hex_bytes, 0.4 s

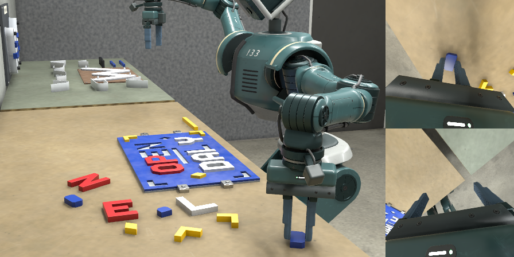R -146 192 2023, 0 100 0, 25 0 97, 110. L 179 401 855, -1 100 0, -98 -1 21, 24. Base. Camera 422, 0 25 97, 100 0 0

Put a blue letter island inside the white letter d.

8008008008008008000007F68037718017FE7E2D5F800800800
